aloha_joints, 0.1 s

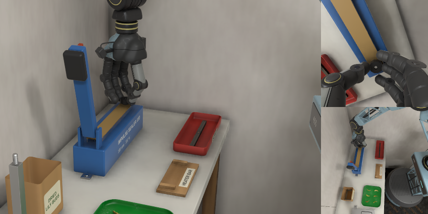R joints 15 34 -16 106 13 42 2, 633 -286 931, 0 0 -100, 77 -64 -1, 23, tips 0 -21 175, 30 12 176, 0 26 180, -30 13 176. Torso joints 490. Base. Camera 431 1016 1428, 8 -92 -37, -99 -10 3
[0.254, 0.588, -0.272, 1.852, 0.227, 0.736, 0.038, 0.15, 0.000, -0.021, 0.175, 0.030, 0.012, 0.176, 0.000, 0.026, 0.180, -0.030, 0.013, 0.176, 0.490, 0.000, 0.000, 0.000]

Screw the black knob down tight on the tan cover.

[0.166, 0.605, -0.386, 1.855, 0.318, 0.741, 0.409, 0.06, 0.000, -0.010, 0.172, 0.030, 0.012, 0.176, 0.000, 0.010, 0.175, -0.030, 0.013, 0.176, 0.490, 0.000, 0.000, 0.000]
